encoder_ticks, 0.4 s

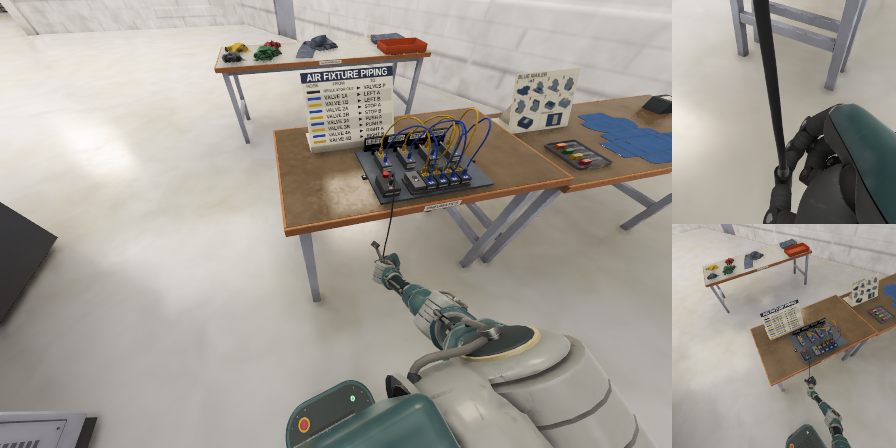R joints 17 25 -30 38 -25 -34 148, 523 -425 593, 53 7 -84, 3 -100 -6, 3, tips 18 33 106, 20 58 108, 6 44 73, -9 40 64, -21 39 58. Torso joints 768. Base. Head -23 50. Camera 123 -34 1484, 59 -24 -77, -39 -92 0
2243,2338,1704,2485,1762,1659,3735,3,18,33,106,20,58,108,6,44,73,-9,40,64,-21,39,58,768,0,0,2048,1788,2622

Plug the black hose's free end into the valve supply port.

2243,2338,1704,2486,1762,1659,3735,0,21,58,90,23,34,90,6,44,69,-10,40,60,-20,40,54,768,0,0,2048,1789,2620
